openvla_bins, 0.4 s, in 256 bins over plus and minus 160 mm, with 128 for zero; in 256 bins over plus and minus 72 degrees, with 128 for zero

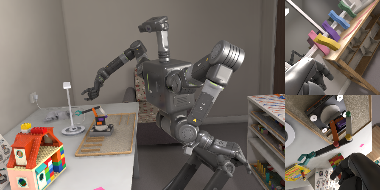R -390 9 1871, -85 37 -38, 52 75 -42, 17, tips 15 24 124, 15 70 125, 6 44 75, -10 40 66, -21 39 60. L 340 274 981, 50 86 13, -73 34 59, 35, tips 15 -12 124, 15 -81 125, 7 -44 74, -10 -41 66, -22 -39 60. Base. Camera 696, -7 -97 -24

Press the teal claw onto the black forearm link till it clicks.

131 131 125 116 150 114 47 128 128 128 128 128 128 128 128 128 128 128 128 128 128 128 128 128 128 128 128 128 94 128 128 128 128 128 128 128 128 128 128 128 128 128 128 128 128 128 128
